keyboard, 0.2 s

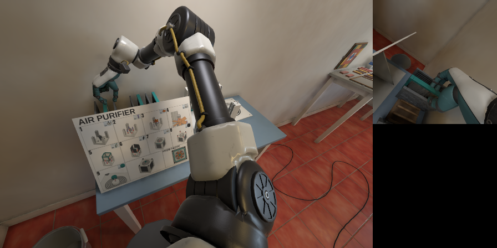R -299 394 516, 0 100 0, -91 0 -40, 22, tips 15 28 124, 24 66 125, 6 65 125, -10 40 66, -21 39 60. Base. Head -64 42. Camera 610, 7 70 71, 100 -9 0

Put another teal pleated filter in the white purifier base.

> x1 B 16 6 1.2
